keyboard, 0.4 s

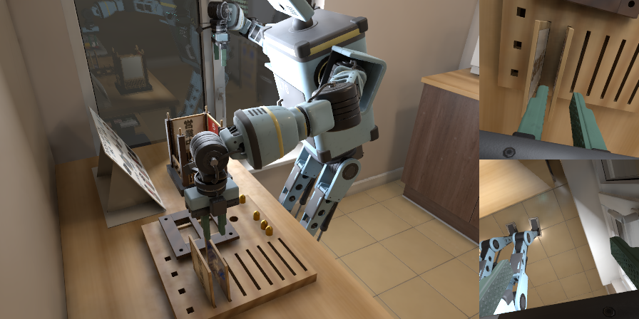R -92 411 1636, 0 100 0, -31 0 95, 110. L -65 559 652, 1 100 0, 90 0 43, 26. Base. Camera 757, -1 49 87, 100 1 0

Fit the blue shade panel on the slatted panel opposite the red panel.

L> a1 f53 q1
